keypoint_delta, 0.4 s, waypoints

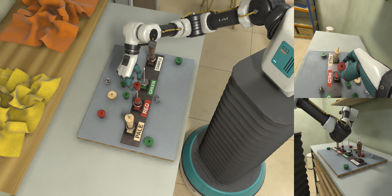R -44 954 634, 30 92 -23, -62 1 -78, 14, tips 15 26 124, 15 66 125, 7 45 63, -10 43 56, -22 41 51. Base. Camera 1162, 0 86 52, 100 0 0

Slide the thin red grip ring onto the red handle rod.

R499532499491501490509501512t501509498i501491498m500500500r500500500l500500500 B500500500
